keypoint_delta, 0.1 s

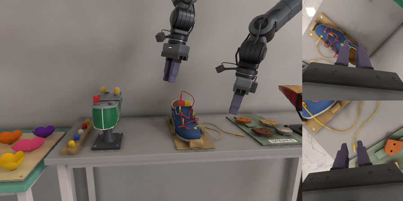R 295 214 697, -19 98 7, 38 1 92, 24. L 66 101 732, -20 98 -3, -54 -9 84, 20. Base. Camera 311, 0 24 97, 100 2 0

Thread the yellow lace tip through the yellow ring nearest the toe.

R488528501531506491535505489 L494500491501499511485498503 B500500500
